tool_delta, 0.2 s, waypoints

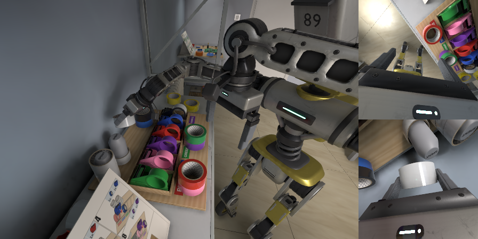R -229 406 554, -69 72 1, -30 -27 -92, 85. L 118 262 315, 0 100 0, -50 0 87, 110. Base. Camera 605, 0 59 80, 100 -1 0

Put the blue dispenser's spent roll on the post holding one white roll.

R503521511498491485485 L500500500 B500500500
